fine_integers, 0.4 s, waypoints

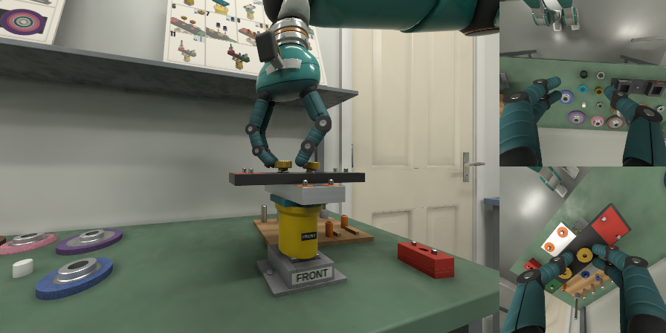R 400 -153 174, 1 1 -100, 70 71 1, 28, tips 0 -23 145, 12 22 146, -12 22 147. L 320 210 233, 0 -1 -100, 4 100 -1, 64, tips 0 41 145, 12 -40 147, -12 -40 147. Base. Head -18 0. Camera 185 -28 160, 95 -31 0, -31 -95 0
40027,-15308,17389,11870,28980,151,2753,0,-2280,14522,1152,2165,14645,-1152,2201,14662,32001,21012,23330,665,31379,-158,6392,0,4112,14517,1152,-3990,14654,-1152,-3988,14658,0,0,0,-3147,12

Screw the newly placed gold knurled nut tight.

40237,-15384,17432,-1780,31207,77,2782,0,-2257,14556,1151,2189,14641,-1151,2137,14651,32005,21007,23344,665,31378,-156,6395,0,4086,14522,1151,-3937,14655,-1152,-3935,14659,-14,12,2,-3132,12
